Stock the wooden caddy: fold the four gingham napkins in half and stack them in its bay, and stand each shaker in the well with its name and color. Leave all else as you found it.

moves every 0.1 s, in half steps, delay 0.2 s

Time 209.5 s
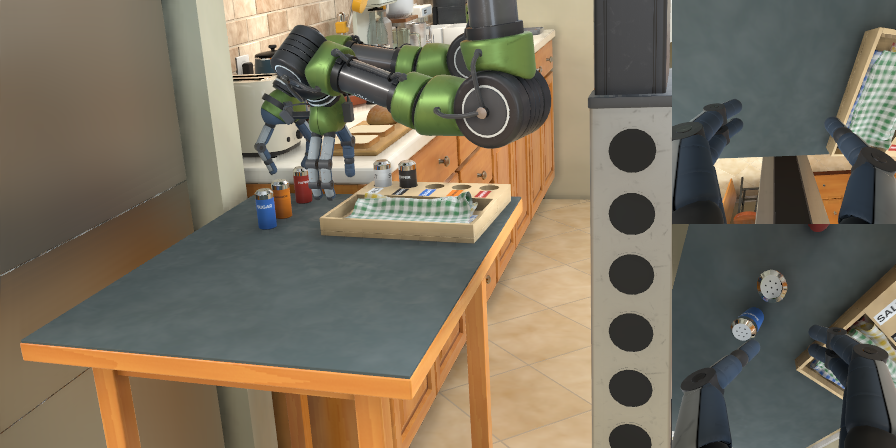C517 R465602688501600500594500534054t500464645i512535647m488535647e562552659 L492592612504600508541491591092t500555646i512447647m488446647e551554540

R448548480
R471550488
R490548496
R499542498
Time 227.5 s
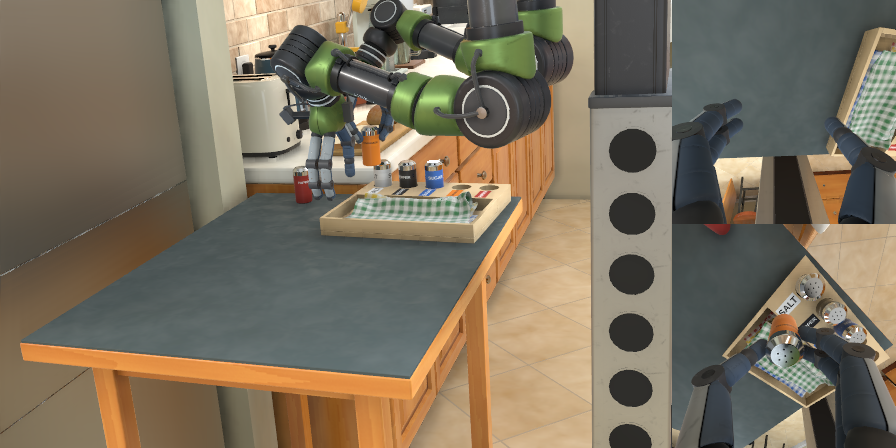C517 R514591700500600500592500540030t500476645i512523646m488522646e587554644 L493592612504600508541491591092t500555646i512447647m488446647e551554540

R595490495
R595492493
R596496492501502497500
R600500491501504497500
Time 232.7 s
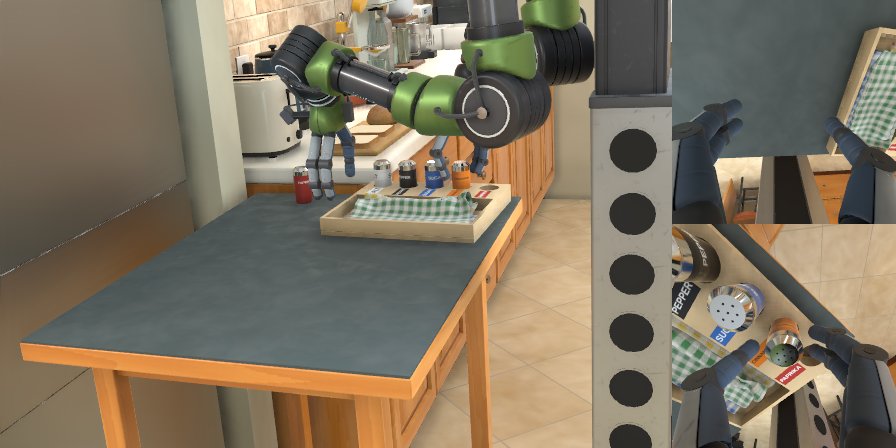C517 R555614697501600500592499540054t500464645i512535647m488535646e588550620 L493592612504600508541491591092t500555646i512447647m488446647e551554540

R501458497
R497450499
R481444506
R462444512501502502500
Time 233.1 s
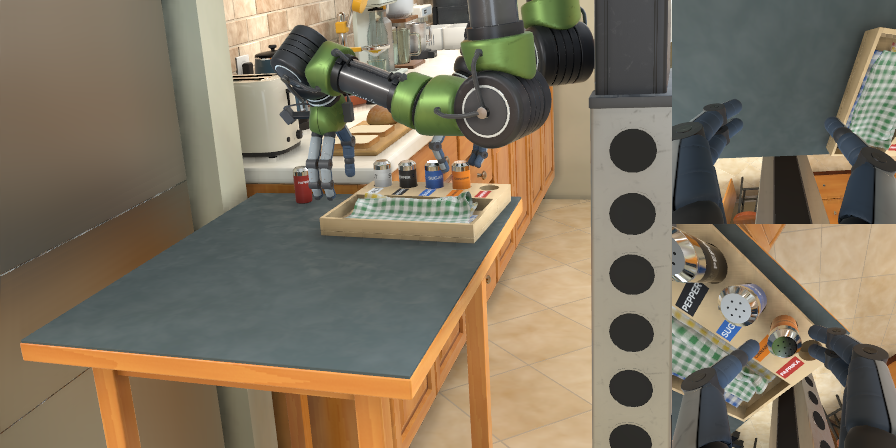C517 R555609697501600500592499540054t500464645i512535647m488535646e588550620 L493592612504600508541491591092t500555646i512447647m488446647e551554540

R441458520501504502500
R428474526
R417488530498504501500
R410492533
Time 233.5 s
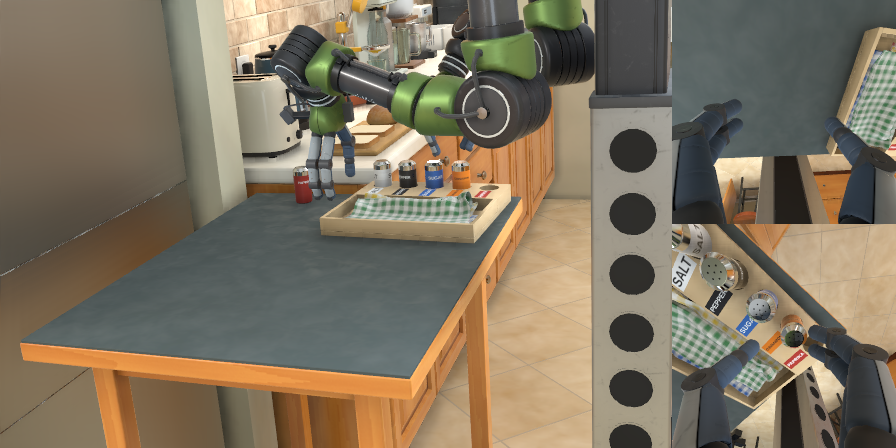C517 R548600699500600500592499539054t500464645i512535647m488535646e590551625 L493592612504600508541491591092t500555646i512447647m488446647e551554540

R404494534501504502500
R400494535
R398496536501502502500
R398496536
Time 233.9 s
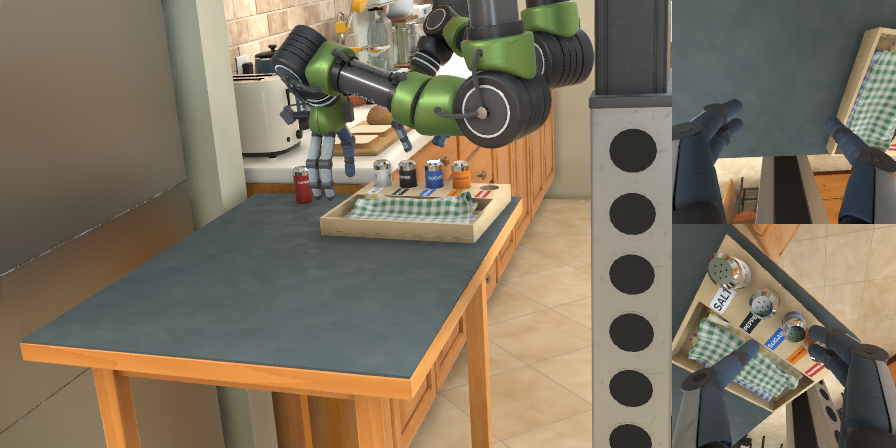C517 R535599704501600500593499537054t500464645i512535647m488535646e589553634 L493592612504600508541491591092t500555646i512447647m488446647e551554540

R398496536499502503500
R400498535
R402500535501504502500
R401500533
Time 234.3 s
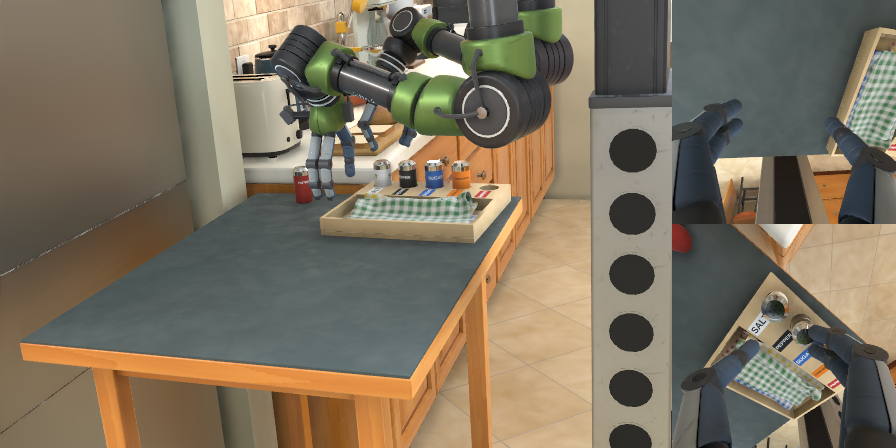C517 R515599711500600500593500536054t500464645i512535647m488535646e581555650 L492592612504600508541491591092t500555646i512447647m488446647e551554540

R401502533
R401506533
R404510534500502500500
R404512534
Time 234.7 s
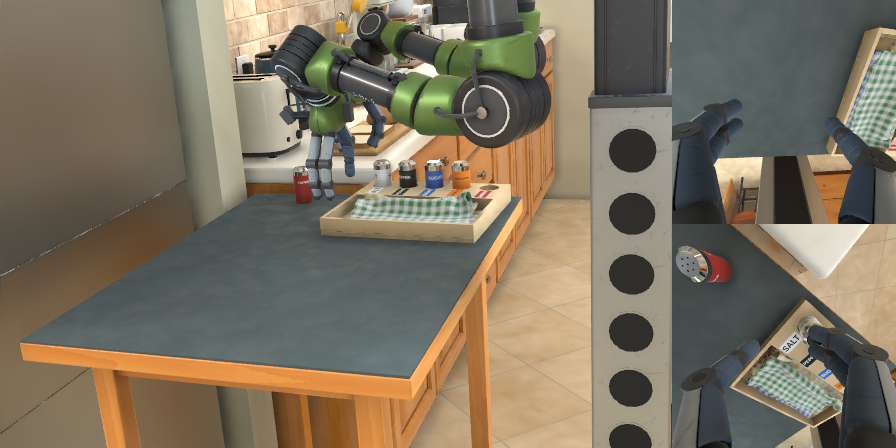C517 R499599717500600500594500535054t500464645i512535647m488535646e571553661 L493592612504600508541491591092t500555646i512447647m488446647e551554540

R406514530501504502500
R410518529501504502500
R418528528
R428538524
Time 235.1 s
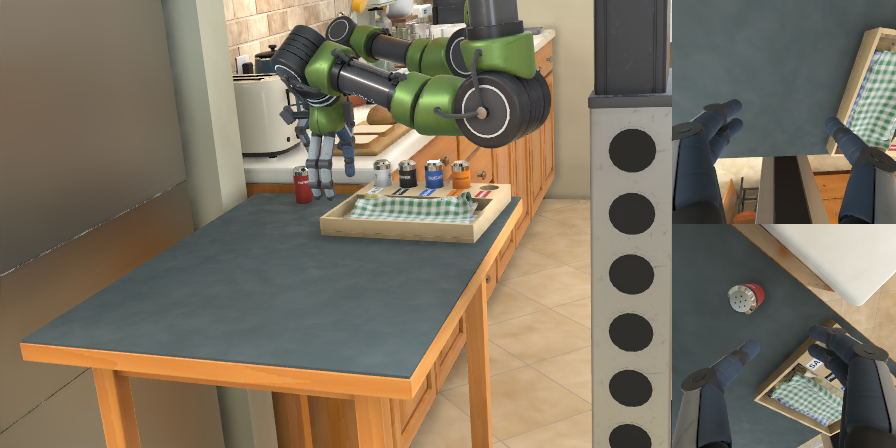C517 R484601723501600500594499534054t500464645i512535647m488535646e562551669 L492592612504600508541491591092t500555646i512447647m488446647e551554540

R450546516
R473550509
R492548501
R499542498
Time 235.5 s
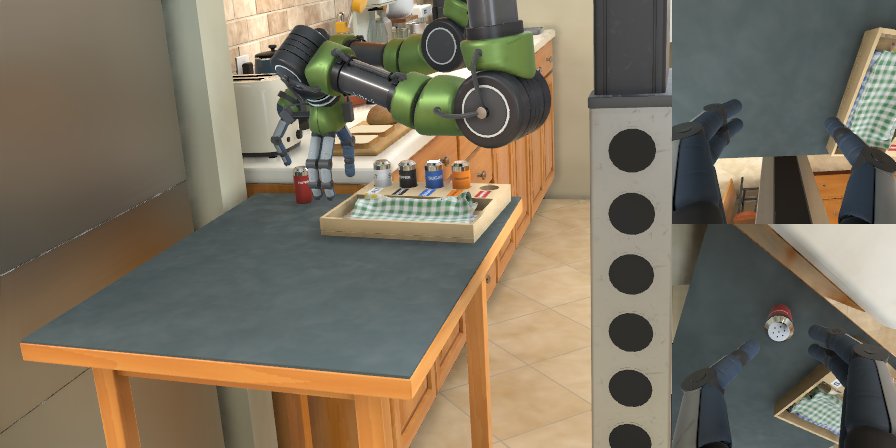C517 R471607727501600500595500533054t500464645i512535647m488535646e552546676 L492592612504600508541491591092t500555646i512447647m488446647e551554540

R501532497
R502522499
hold
hold
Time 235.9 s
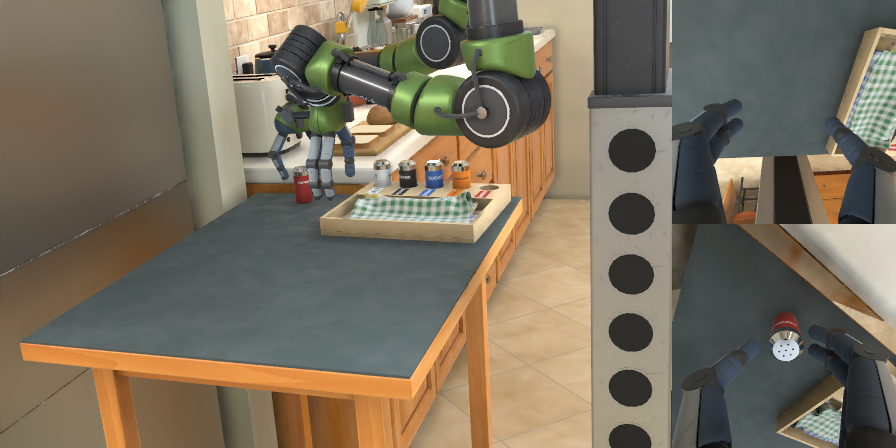C517 R470616727500600500595500533054t500464645i512535647m488535646e551545677 L493592612504600508541491591092t500555646i512447647m488446647e551554540

hold
hold
Rt500505500i500495500m500495500
hold
R501498497t500505500i500495500m500495500
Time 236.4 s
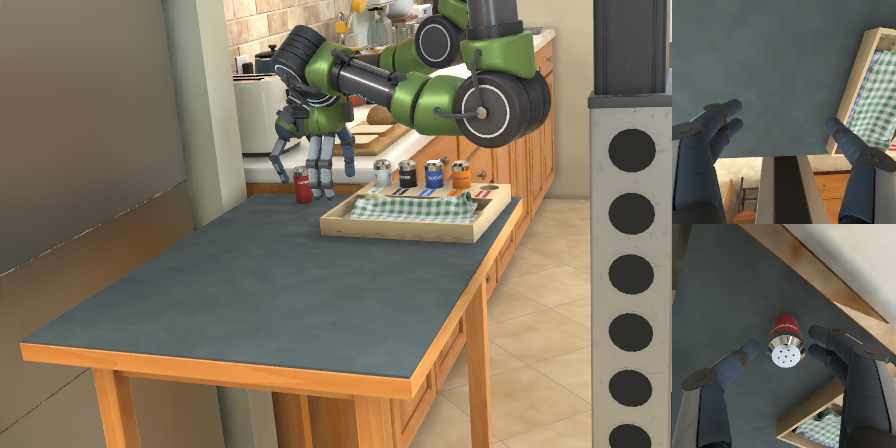C517 R470617728500600500595500533053t500464645i512534647m488534647e551545677 L493592612504600508541491591092t500555646i512447647m488446647e551554540

Rt500505500i500495500m500495500
Rt500505500i500495500m500495500
Rt500505500i500495500m500495500
Rt500505500i500495500m500495500
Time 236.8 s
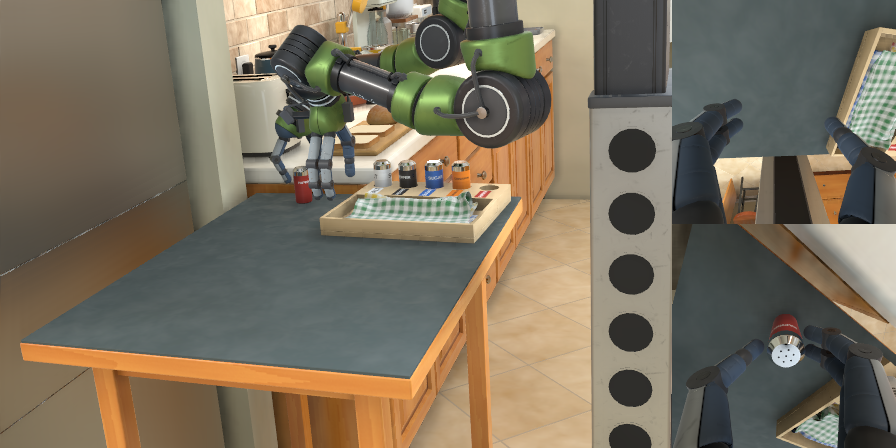C517 R470617728500600500595500533040t500471645i512528647m488528647e551545677 L493592612504600508541491591092t500555646i512447647m488446647e551554540

Rt500505500i500495500m500495500
Rt500505500i500494500m500495500
Rt500501500i500499500m500499500
Rt500505498i500496498m500496499
Rt500511496i500492497m500493497
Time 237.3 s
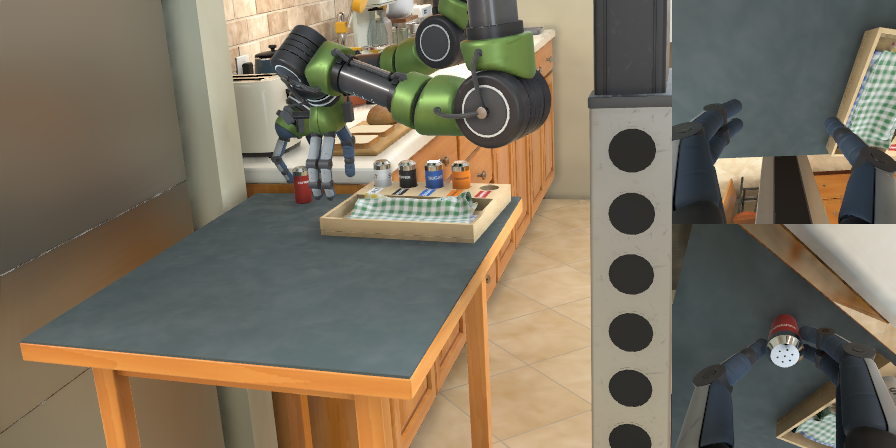C517 R470617728500600500595500533032t500474646i512524647m488524647e551545677 L493592612504600508541491591092t500555646i512447647m488446647e551554540

Rt500514495i500489497m500490497
hold
Ri500489497
hold
Rm500490497
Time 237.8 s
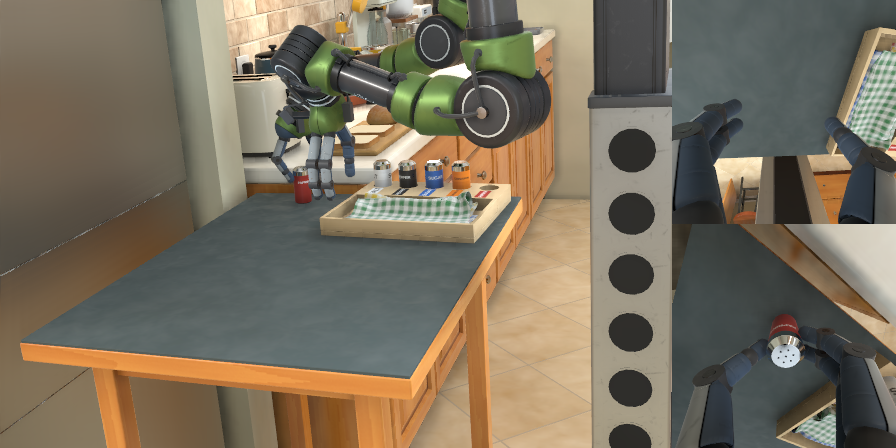C517 R470617728500600500595500533030t500476645i512524647m488523646e551545677 L493592612504600508541491591092t500555646i512447647m488446647e551554540

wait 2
R502494499
R502490499
R503480497
R503470497
R505458496
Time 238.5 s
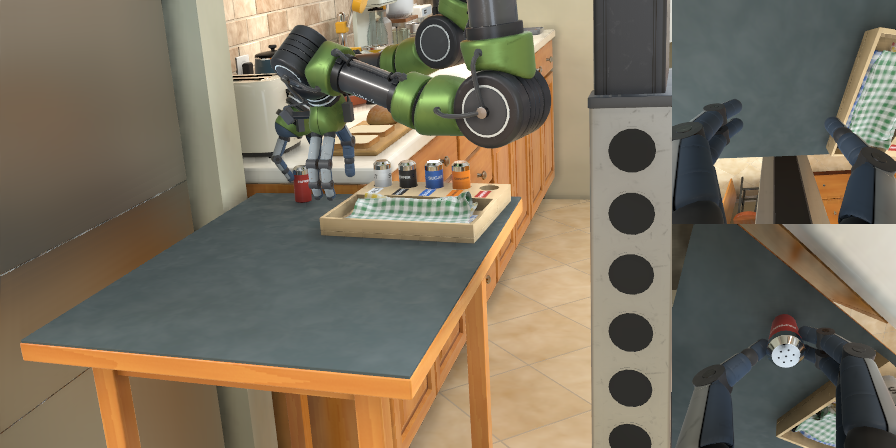C517 R470616728500600500595500533030t500476645i512524647m488523646e551545677 L493592612504600508541491591092t500555646i512447647m488446647e551554540

R507450497
R509446496
R513444495
R524444490
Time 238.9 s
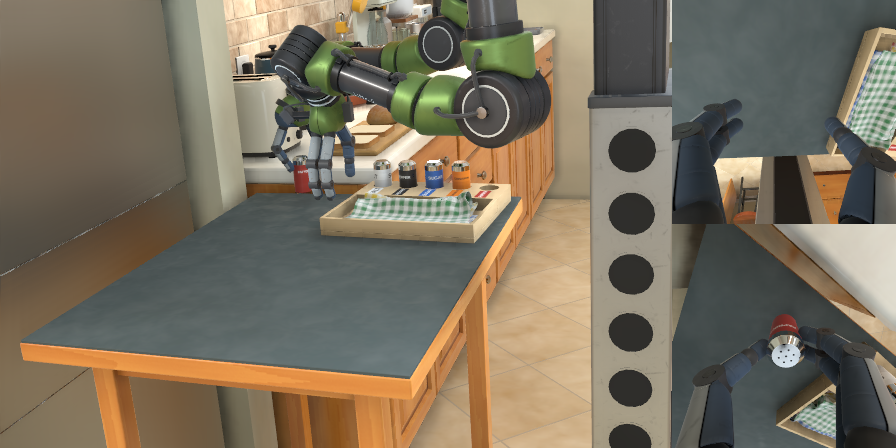C517 R471609727500600500595500533030t500476645i512524647m488523646e552546676 L493592612504600508541491591092t500555646i512447647m488446647e551554540

R541446485
R564446477
R584448472
R598454465
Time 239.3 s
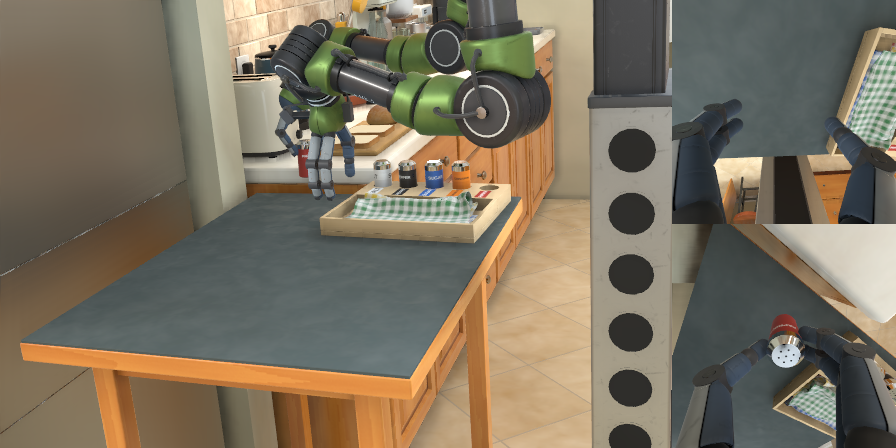C517 R476600725500600500595500533030t500476645i512524647m488523646e557549672 L492592612504600508541491591092t500555646i512447647m488446647e551554540

R606460462
R606470464
R602478464
R600484465
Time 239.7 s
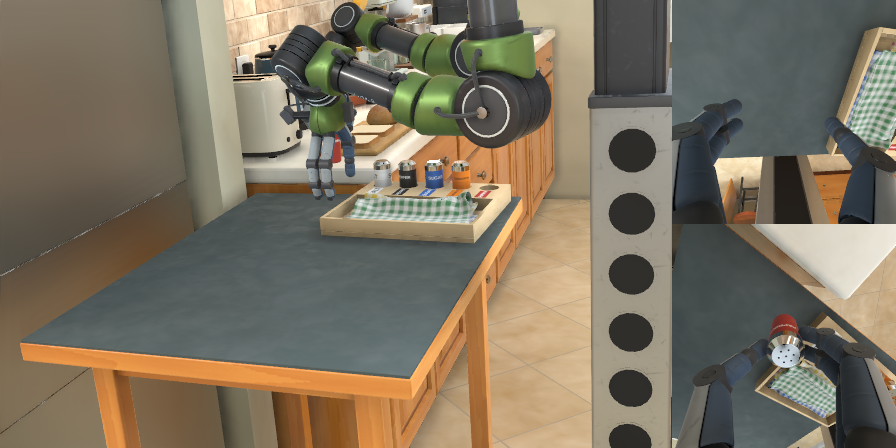C517 R493593720499600500595500533030t500476645i512524647m488523646e569553664 L493592612504600508541491591092t500555646i512447647m488446647e551554540

R600486465
R601486466
R603488466
R602490464
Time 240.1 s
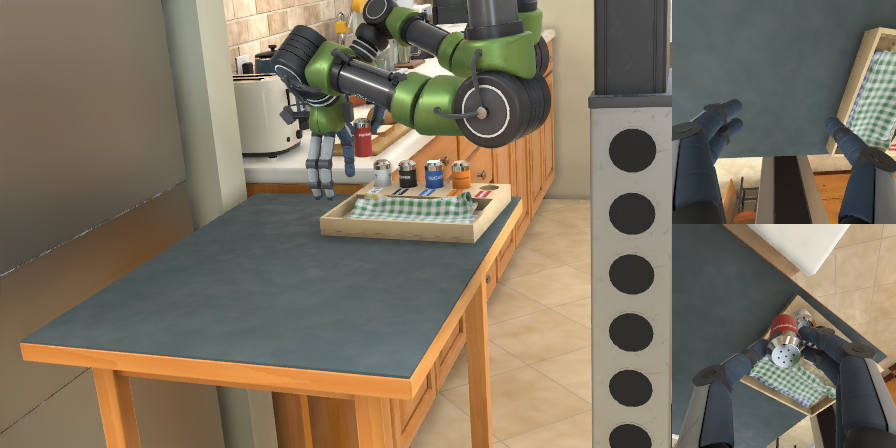C517 R510590714500600500595500533030t500476645i512524647m488523646e579555654 L492592612504600508541491591092t500555646i512447647m488446647e551554540

R600494465
R597494464
R596496464
R595498463499502498500
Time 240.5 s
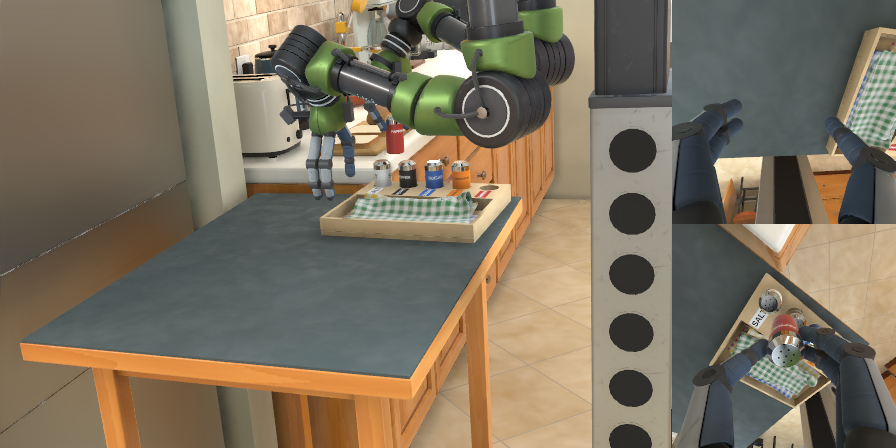C517 R525589709500600500595500533030t500476645i512524647m488523646e585555645 L493592612504600508541491591092t500555646i512447647m488446647e551554540

R593500463499504498500
R593500463499506498500
R589500463500506500500
R587500464500506500500
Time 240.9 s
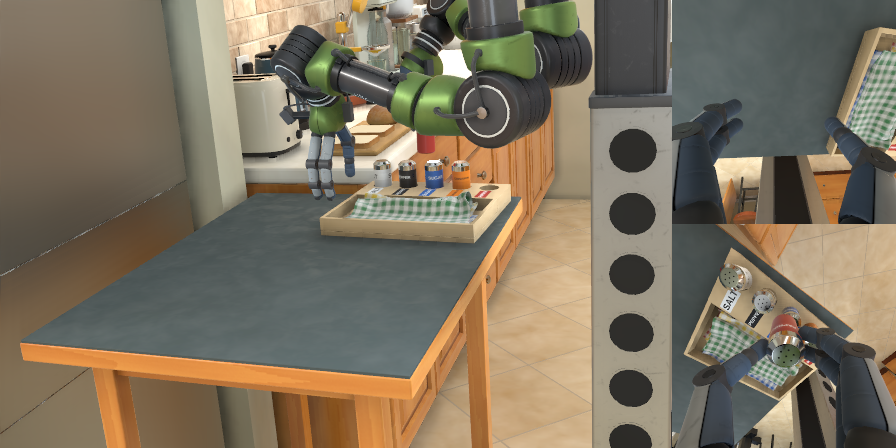C517 R542589702500600500595500531030t500476645i512524647m488523646e590552630 L493592612504600508541491591092t500555646i512447647m488446647e551554540

R585502465500506500500
R585504465501508497500
R582510463501510497500t500511497
R570518466499508498500
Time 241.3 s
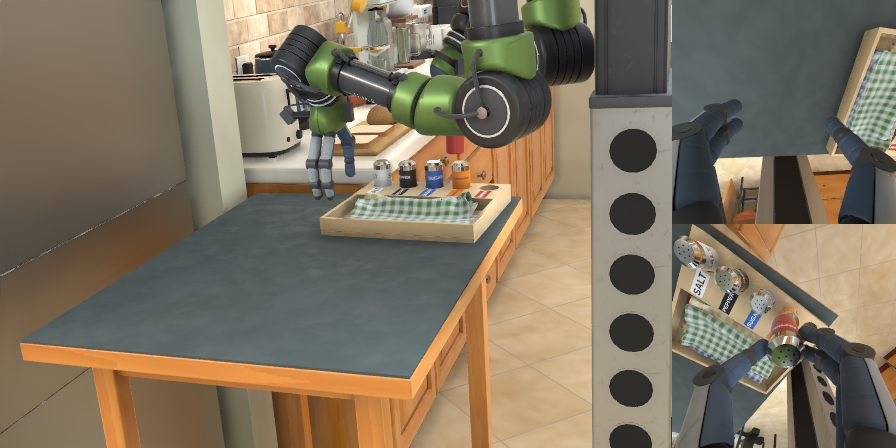C517 R557590697499600500596501527030t500477645i512524647m488523646e586549617 L493592612504600508541491591092t500555646i512447647m488446647e551554540

R558526472499506498500
R539540479
R525552487500498500500
R515554494500496500500
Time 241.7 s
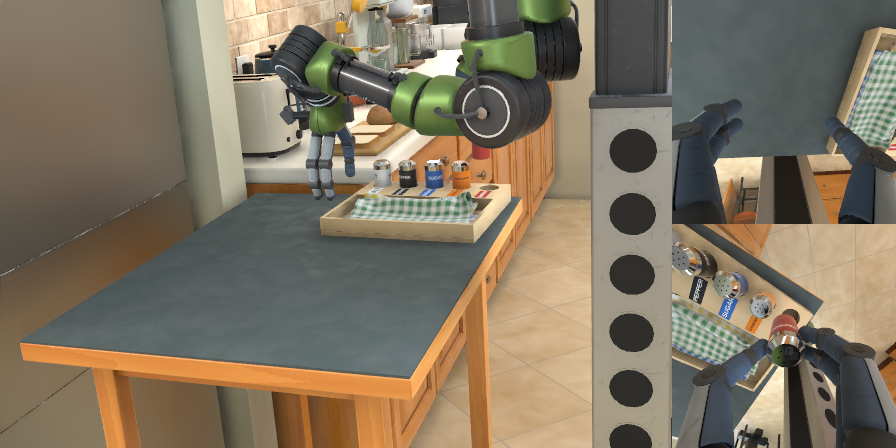C517 R567594692500600500597500523030t500476645i512524647m488523646e579546610 L493592612504600508541491591092t500555646i512447647m488446647e551554540

R507546497500494500500
R504536498
R502526499500496500500
R502518499
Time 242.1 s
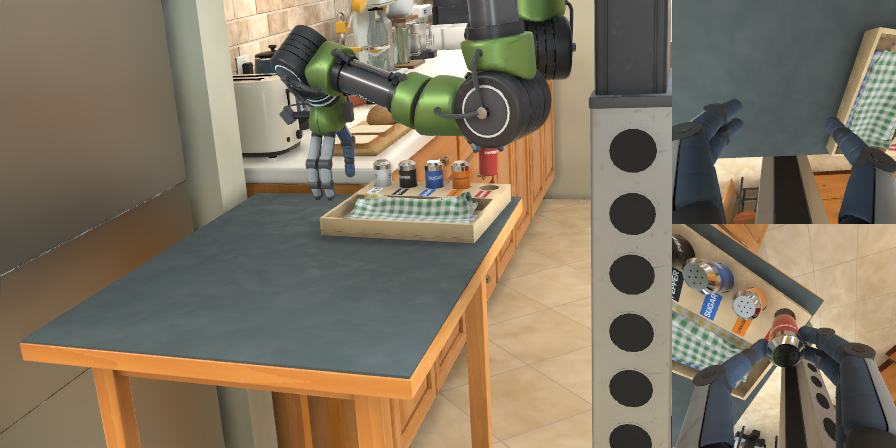C517 R568602691500600500597500526030t500476645i512524647m488523646e578546610 L493592612504600508541491591092t500555646i512447647m488446647e551554540

R500512500
R500506500500498500500
hold
hold
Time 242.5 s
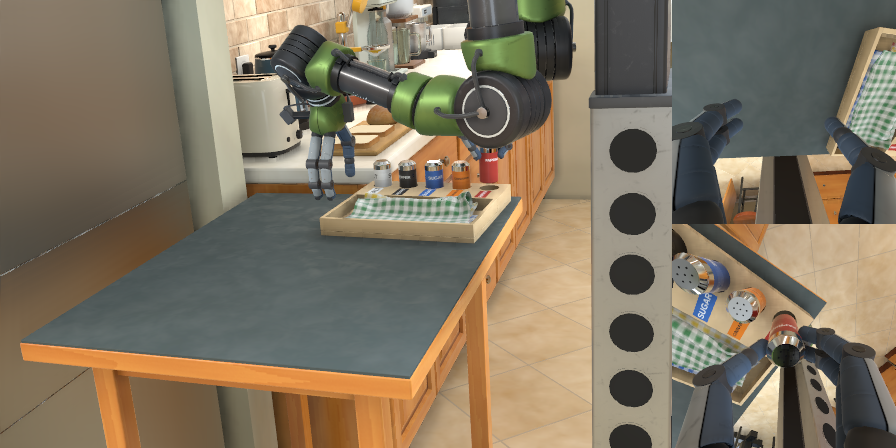C517 R568605691500600500596500527030t500476645i512524647m488523646e578546610 L493592612504600508541491591092t500555646i512447647m488446647e551554540

R502504499502500499500
R503510501
R502516499
R502520499
R502522499
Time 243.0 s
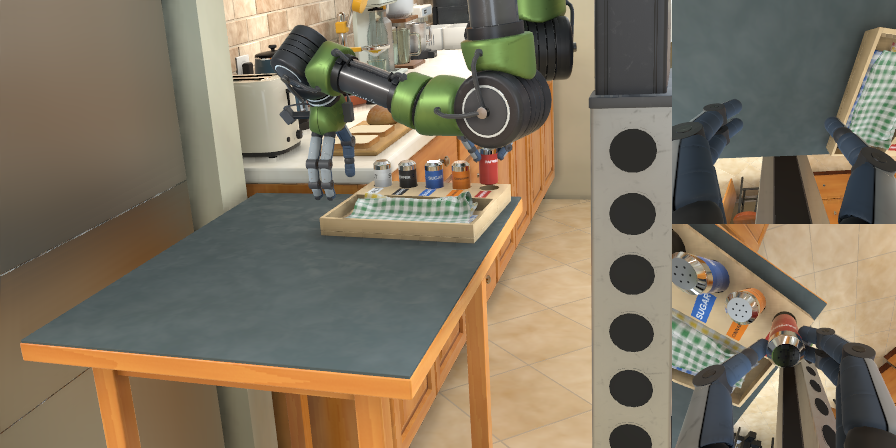C517 R568606691500600500596500527030t500476645i512524647m488523646e578546610 L493592612504600508541491591092t500555646i512447647m488446647e551554540

R502524499
R503522501
R502520499
R502518499
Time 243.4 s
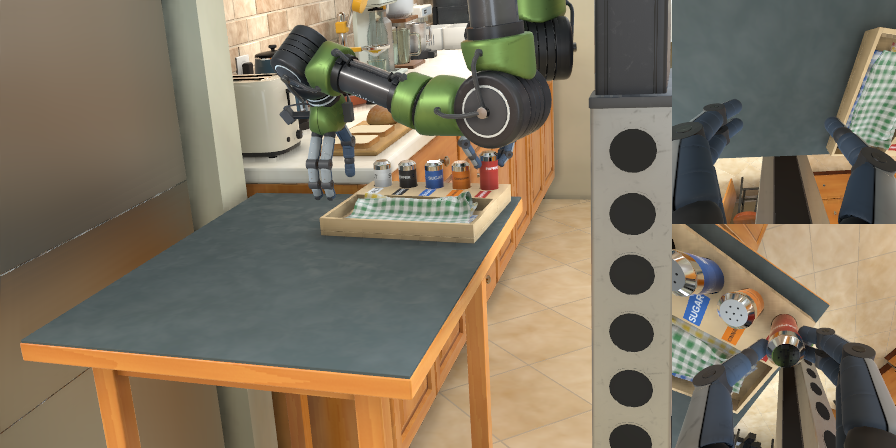C517 R569610691500600500596500527030t500476645i512524647m488523646e578546610 L493592612504600508541491591092t500555646i512447647m488446647e551554540

R500516500
R500514500
R502510499
hold
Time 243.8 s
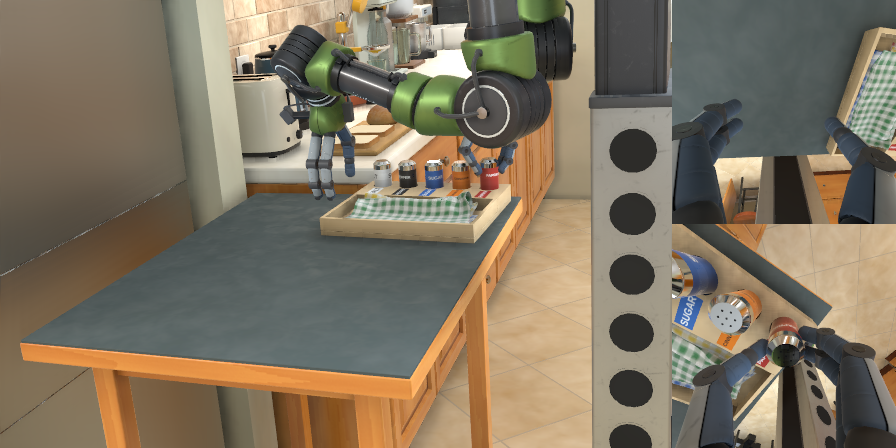C517 R569613691500600500596500527030t500476645i512524647m488523646e578546611 L493592612504600508541491591092t500555646i512447647m488446647e551554540

hold
hold
Rt500508498i500491497m500492498
Rt500503499i500497499m500497499
Rt500499500i500501500m500501500
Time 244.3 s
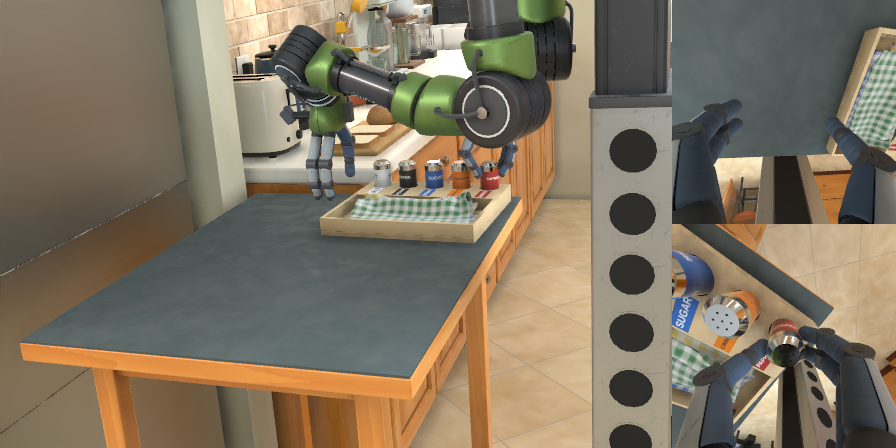C517 R569614691500600500596500527030t500476645i512524647m488523646e578546611 L493592612504600508541491591092t500555646i512447647m488446647e551554540

Rt500498500i500502500m500502500
Rt500497500i500504500m500504500
Rt500496500i500504500m500504500
Rt500490500i500509500m500510500
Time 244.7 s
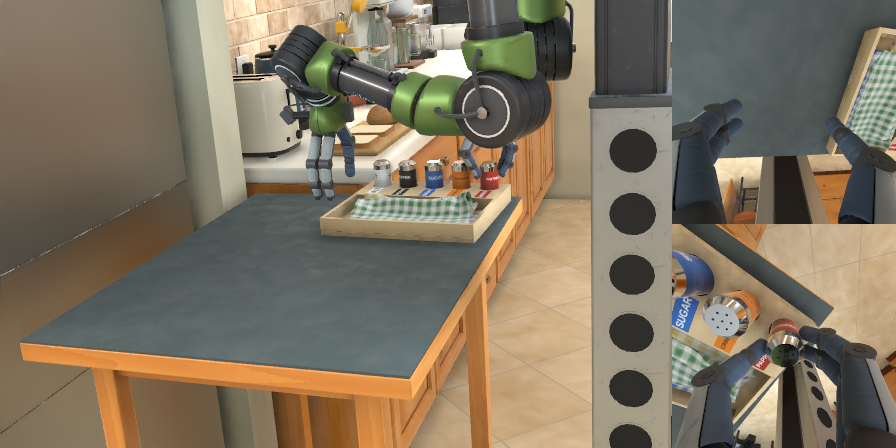C517 R569614691500600500596500527034t500474645i512525647m488525646e578546611 L493592612504600508541491591092t500555646i512447647m488446647e551554540

R500500500t500492500i500508500
hold
hold
hold
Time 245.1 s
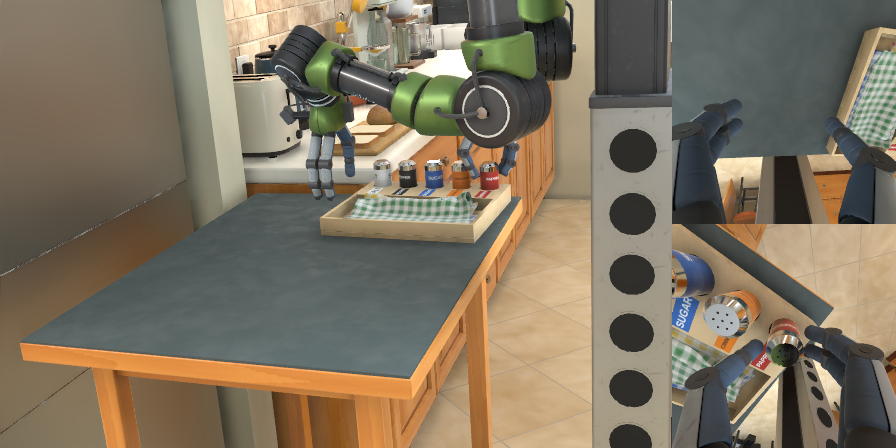C517 R569614691500600500596500527050t500466645i512533647m488533646e578546611 L493592612504600508541491591092t500555646i512447647m488446647e551554540

R502500499
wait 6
R502494499t500491500i500508500m500508500
R502484499t500483500i500517500m500517500
R502464499t500481500i500518500m500518500
R502448499t500487500
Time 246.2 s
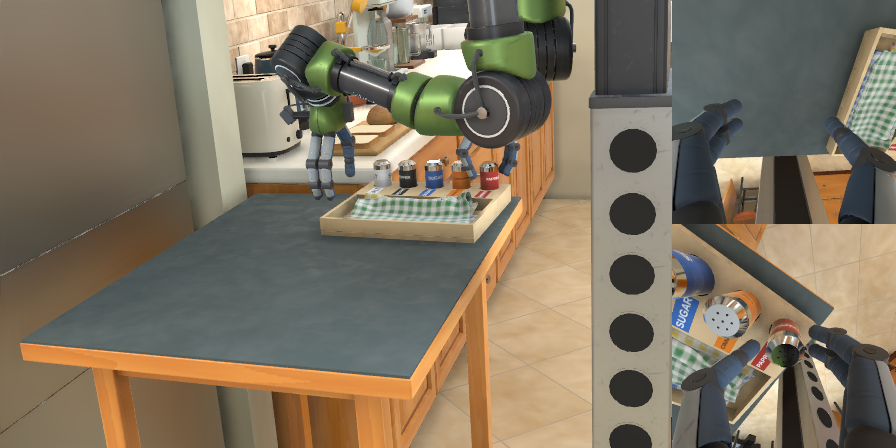C517 R569614691500600500596500527060t500461645i512538647m488538647e578546611 L493592612504600508541491591092t500555646i512447647m488446647e551554540

R502434499502502499500
R503428501504506498500m500503500
R504426505506510498500
R506430510507512497500i500501500
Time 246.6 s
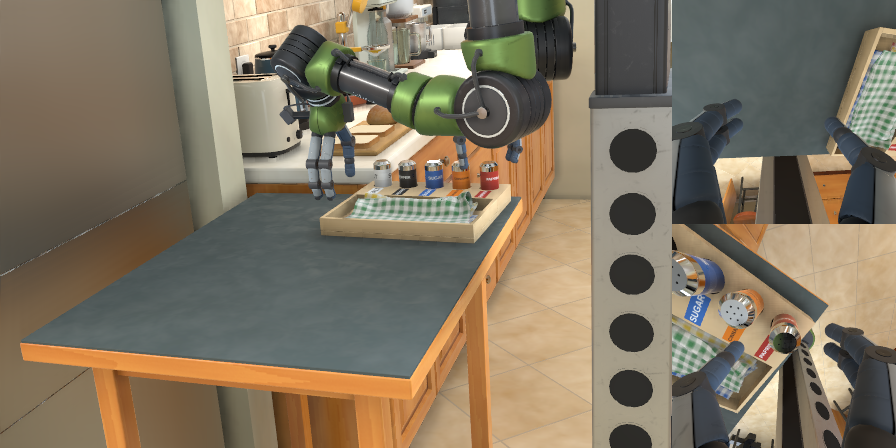C517 R569605691500600501596499527091t500445645i512553647m488553647e578545609 L493592612504600508541491591092t500555646i512447647m488446647e551554540

R509436516508512499500
R510440520508512499500
R512444523508512499500
R515446526509512496500
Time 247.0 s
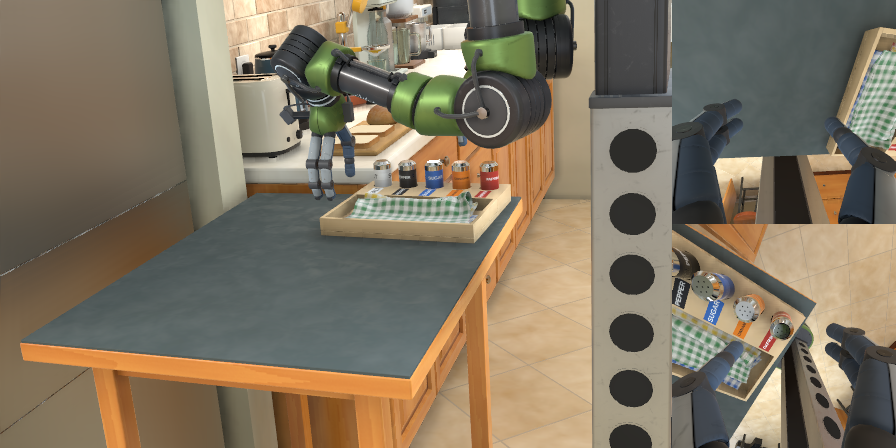C517 R569595693502600505598497521092t500445645i512554647m488554647e578545608 L493592612504600508541491591092t500555646i512447647m488446647e551554540

R517448530512514497500
R518452534512514497500
R518458534510512498500
R518466532510510498500
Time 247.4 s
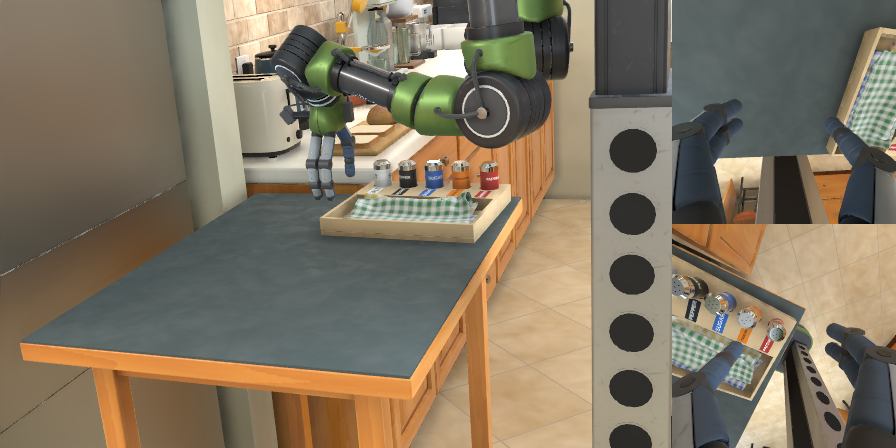C517 R572585698504599511599495513092t500445645i512554647m488554647e576546611 L493592612504600508541491591092t500555646i512447647m488446647e551554540

R514476524
R511484517506504498500
R506492508502502499500
R503496503
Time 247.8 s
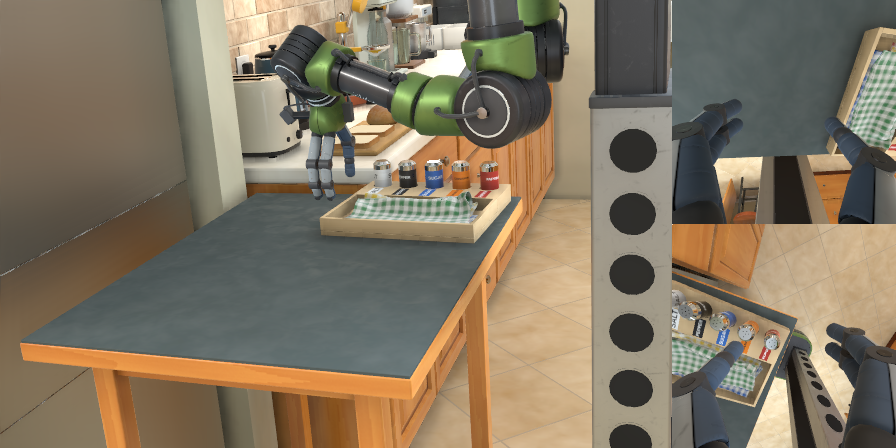C517 R574579703506599516600493507092t500445645i512554647m488554647e576547614 L493592612504600508541491591092t500555646i512447647m488446647e551554540

hold
hold
hold
hold
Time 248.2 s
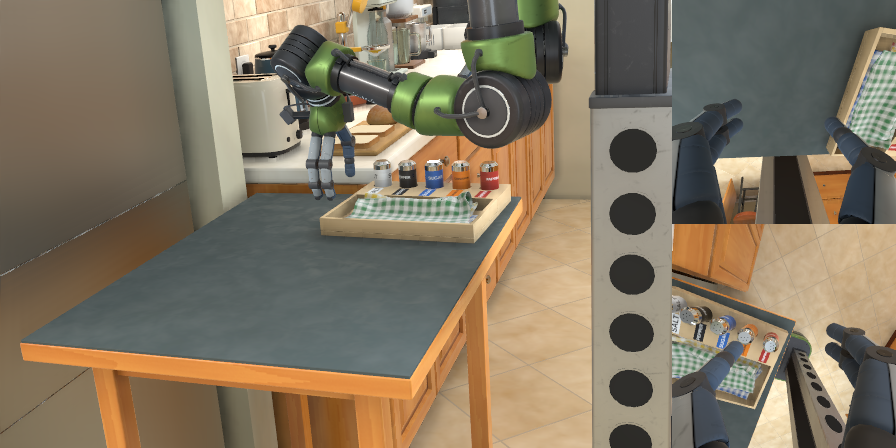C517 R575579704506599516600493506092t500445645i512554647m488554647e576548615 L493592612504600508541491591092t500555646i512447647m488446647e551554540

hold
hold
hold
hold
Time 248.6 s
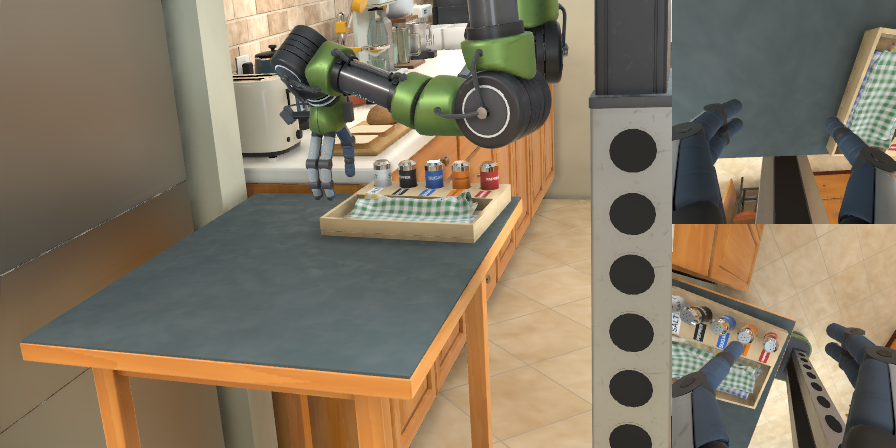C517 R575579704506599516600493506092t500445645i512554647m488554647e576548615 L493592612504600508541491591092t500555646i512447647m488446647e551554540

hold
hold
hold
hold
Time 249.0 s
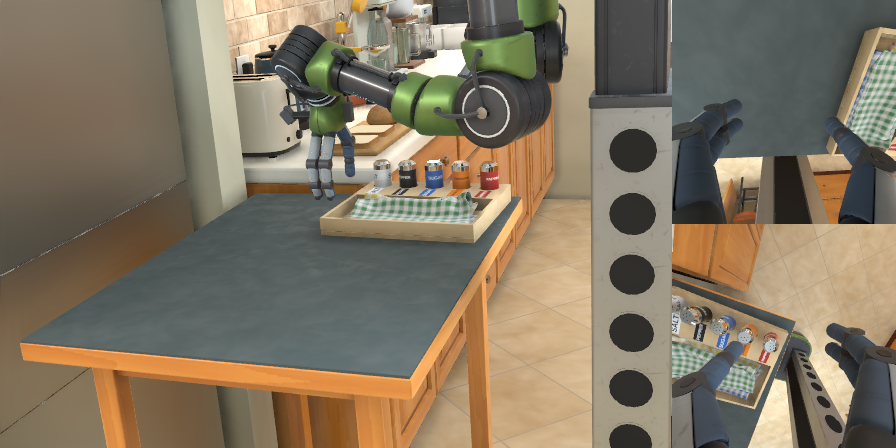C517 R575579704506599516600493506092t500445645i512554647m488554647e576548615 L493592612504600508541491591092t500555646i512447647m488446647e551554540

done
